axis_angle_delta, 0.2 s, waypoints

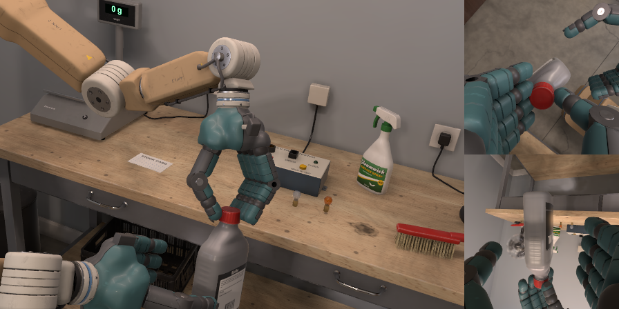R 663 -18 201, 40 79 -47, -92 38 -14, 121, tips 0 -75 181, 43 72 184, 14 72 184, -14 72 184, -43 72 184. L 703 119 296, 22 -35 -91, -77 -63 6, 28, tips 0 31 180, 43 -23 183, 14 -23 183, -14 -23 183, -43 -23 183. Camera 949 -629 795, -29 85 -45, 92 37 10

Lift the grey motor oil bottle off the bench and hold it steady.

right position: 0.0 0.0 0.0; gripper: 12.2; thumb: 0.0 -0.1 0.0; index: 0.0 0.0 0.0; middle: 0.0 0.0 0.0; ring: 0.0 0.0 0.0; little: 0.0 0.0 0.0
left position: 0.0 -0.1 0.1; rotation: -0.90 -0.44 -0.08 0.2; gripper: 1.3; thumb: 0.0 -2.2 -0.7; index: 0.0 0.9 -0.3; middle: 0.0 1.1 -0.3; ring: 0.0 1.1 -0.3; little: 0.0 0.9 -0.3
